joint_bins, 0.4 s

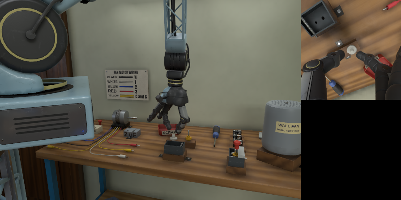R joints -19 43 20 120 -28 21 -55, 500 333 85, -3 6 -100, -42 91 6, 28, tips 0 -28 176, 30 119 162, 0 24 178, -30 118 163. Torso joints 645. Base. Camera 170 -516 403, 26 94 -21, 96 -27 -3

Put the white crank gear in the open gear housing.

126 131 127 125 127 128 129 46 128 129 128 128 128 128 128 127 128 128 129 128 128 128 128 128
